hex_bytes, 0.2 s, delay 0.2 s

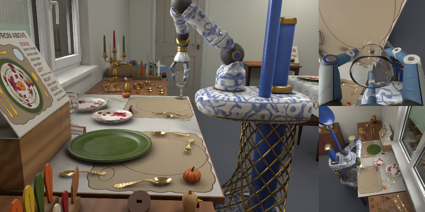R 134 259 1667, 0 100 0, 98 0 -20, 74, tips 0 -43 146, 39 22 146, -41 23 146. Base. Camera 457, 0 25 97, 100 -2 0

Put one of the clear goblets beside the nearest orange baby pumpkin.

80080080080580B80095E8008008008008008008008008008AF6257FF
